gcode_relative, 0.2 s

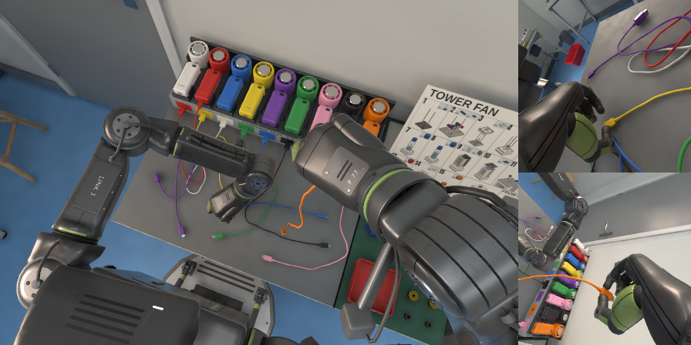R 345 -172 545, 52 -10 -85, 21 98 2, 2, tips 18 35 107, 18 58 108, 7 45 63, -10 43 56, -22 42 51. L 331 12 24, -3 -10 -99, 68 -73 5, 11, tips 17 -29 107, 18 -66 108, 6 -43 74, -10 -40 67, -21 -39 59. Base. Camera 167 -133 951, 30 10 -95, 35 -94 1

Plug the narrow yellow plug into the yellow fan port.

T1 G91 G1 X0.0 Y0.5 Z0.0 A0.0 B0.0 C0.0 S0.6
T2 G91 G1 X1.2 Y0.6 Z-8.4 A-1.6 B-1.1 C-0.1 S10.8
